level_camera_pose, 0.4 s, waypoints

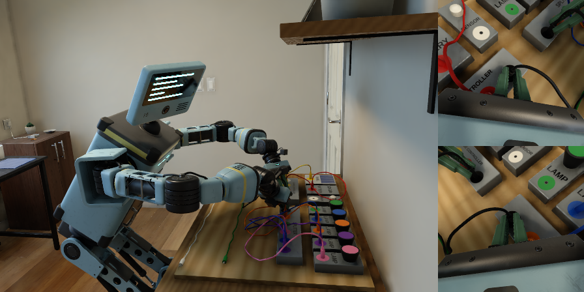R 211 563 1249, 45 73 52, 77 -1 -64, 11. L 242 563 1408, 26 72 -64, -93 2 -35, 11. Base. Camera 631, -1 25 97, 100 6 0
R553641562545573552577499436011 L560641602526572436407502465011 B500500500

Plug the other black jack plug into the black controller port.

R553645562543574551577499436000 L560641602524574437406501465000
